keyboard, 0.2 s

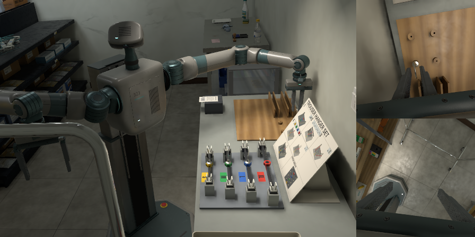R -508 690 979, 0 100 0, -97 0 -26, 128. L 576 873 1679, 0 100 0, -99 0 10, 24. Base. Camera 974, -4 47 88, 100 8 0

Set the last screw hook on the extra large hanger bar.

L> f21
